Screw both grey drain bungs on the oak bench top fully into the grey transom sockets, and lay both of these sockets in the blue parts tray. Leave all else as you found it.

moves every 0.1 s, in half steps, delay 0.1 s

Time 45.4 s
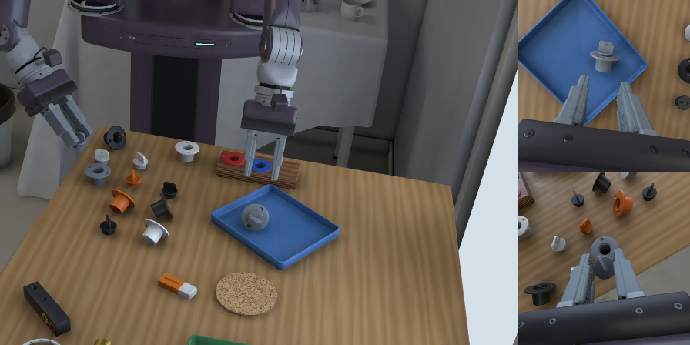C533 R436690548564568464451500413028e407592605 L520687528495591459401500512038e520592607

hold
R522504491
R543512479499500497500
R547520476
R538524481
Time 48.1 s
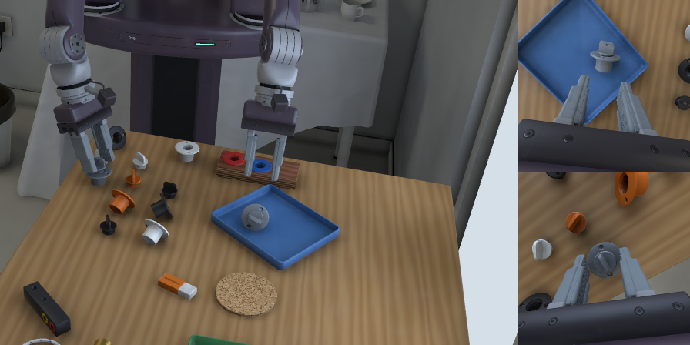C533 R445700543527595485451500413041e426594600 L520687528495591459401500512038e520592607

R496496503518500531500
R496496503514500527500 L499498502
R498496504510494520500
R498496504505458513500
R499498502502420505500
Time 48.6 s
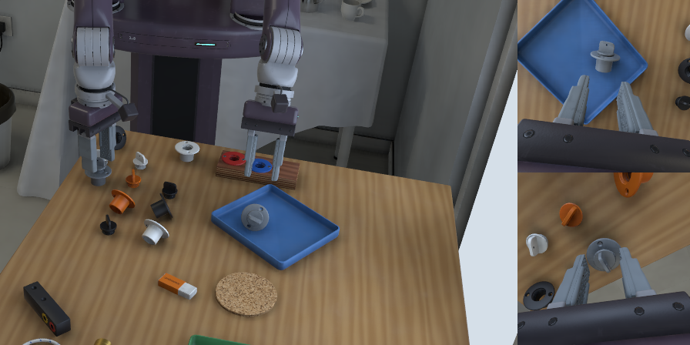C533 R445699543501600499452500412041e434598599 L520687528495591459401500512038e520592607

R499500502502402501500
R499498502500400500500
R499498502500402500500
R500498504502400501500
R499498502500400500500
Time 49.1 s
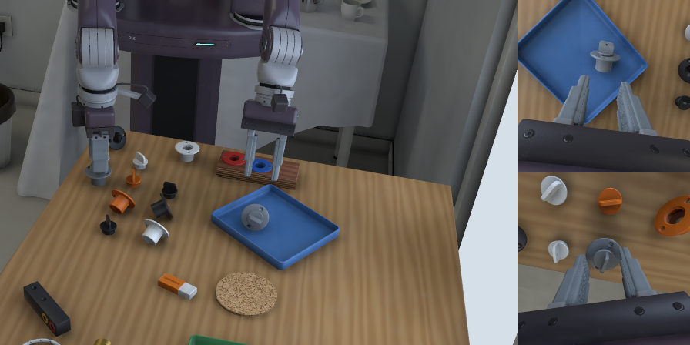C533 R445699543500600500538500407041e434599598 L520687528495591459401500512038e520592607

R499498502500400500500
R499498502499400502500
R499498502499402502500
R501498503502402501500
R501498503502400501500
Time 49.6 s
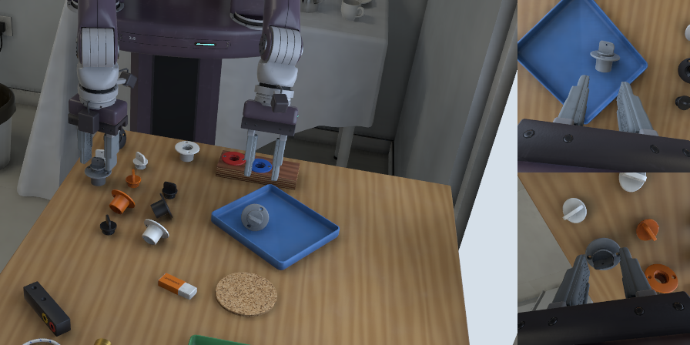C533 R445699543499600499598501479041e434599598 L520687528495591459401500512038e520592607

R499500502500400500500
R499498502500402500495
R499498502499402502500
R499498502499400502496
R499498502502400501500
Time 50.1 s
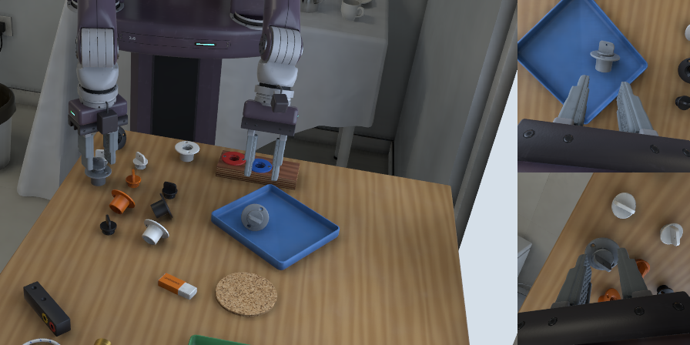C533 R445699543500600500573500568036e434599598 L520687528495591459401500512038e520592607

R499498502502408501500
R498498504500444500500
R499498502
hold
R499498502500500500500
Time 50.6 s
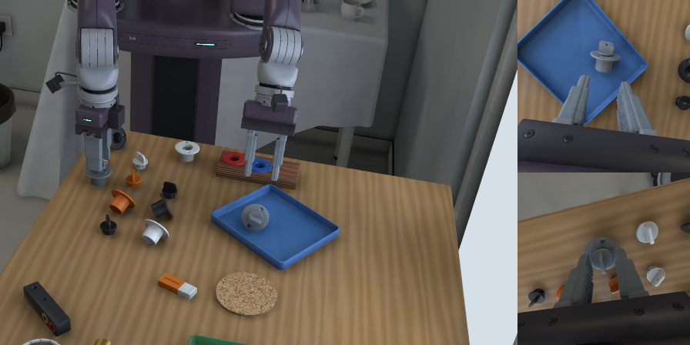C533 R445699543500600500518500598032e434599598 L520687528495591459401500512038e520592607

hold
hold
R501498503500500500468
hold
hold
hold
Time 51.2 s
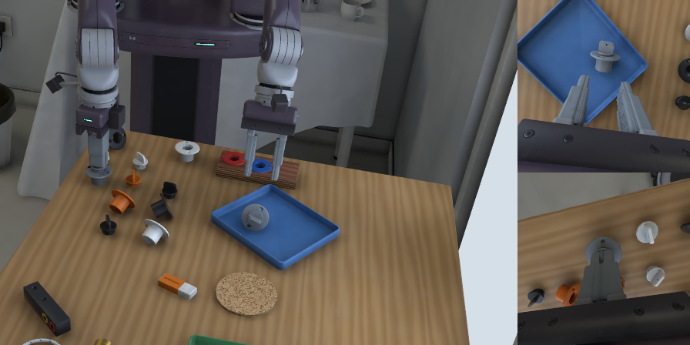C533 R445699544500600501517499598003e434599598 L520687528495591459401500512038e520592607

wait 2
R499502502
R499504502498508499500
R499504502498542499500
R499504502500578500500
R499504502500596500500
R499504502500604500500
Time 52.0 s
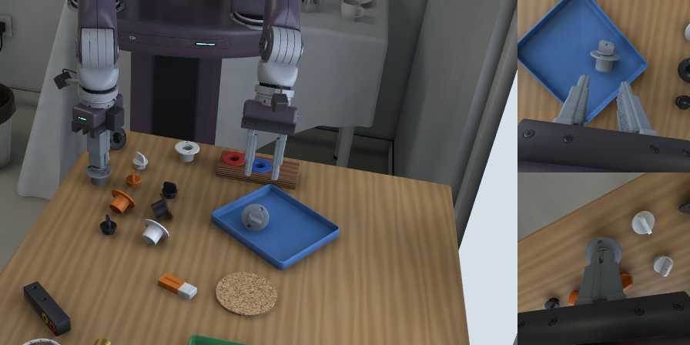C533 R445699543499600500547500588003e434599598 L520687528495591459401500512038e520592607

R499504502498608499500
R499504502498610499500
R499504502499610497500
R501504503499608497500
R501504503500608500500
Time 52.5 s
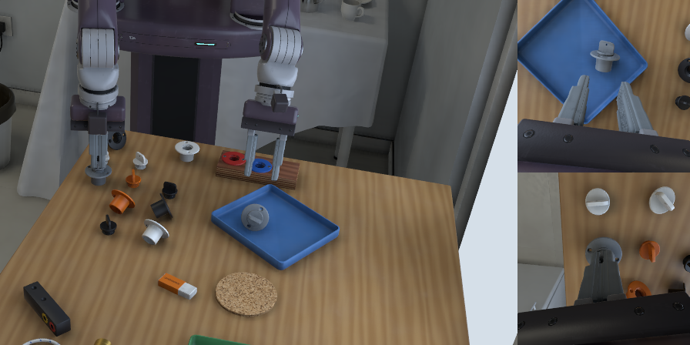C533 R445699543499600500600501505003e434600598 L520687528495591459401500512038e520592607

R501504503500608500500
R499504502498608499500
R499504502498608499500
R499504502499610497500
R499504502498610499500
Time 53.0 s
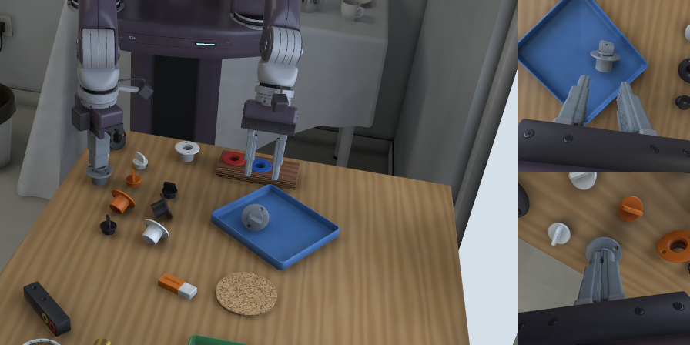C533 R445699543499600500555501417003e434600598 L520687528495591459401500512038e520592607

R499504502500608500500
R499504502500608500500
R499504502498608499500
R499504502498608499500
R499504502500604500500
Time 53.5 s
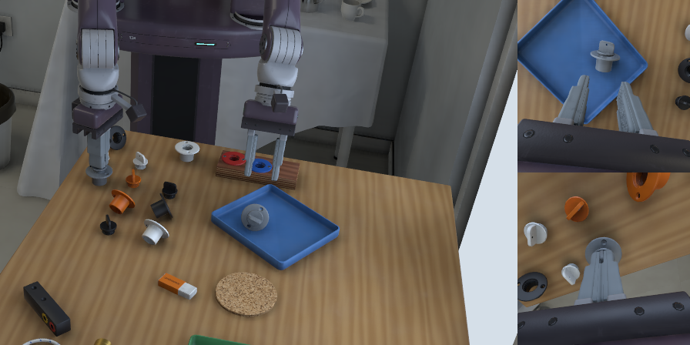C533 R445699543499600500456500410003e434600598 L520687528495591459401500512038e520592607

R499504502500592500500
R498504504500556500500
hold
hold
hold
